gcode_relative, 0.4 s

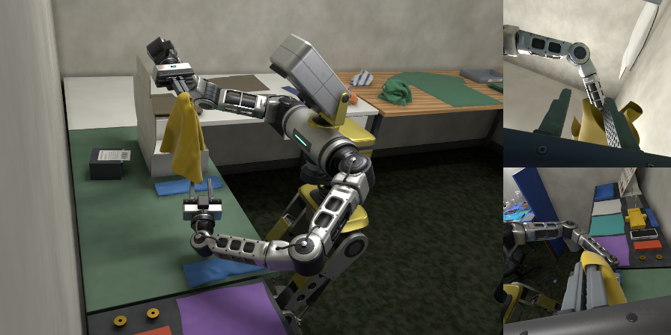R 476 -71 440, -18 90 -40, 98 20 0, 3. L 439 -2 188, -22 -92 34, 97 -23 0, 41. Base. Camera 790 1038 895, -38 -78 -50, -92 38 11

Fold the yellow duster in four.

T1 G91 G1 X0.0 Y0.0 Z0.0 A0.0 B0.0 C0.0 S3.4
T2 G91 G1 X-0.7 Y-0.2 Z0.0 A0.0 B0.0 C0.0 S29.6
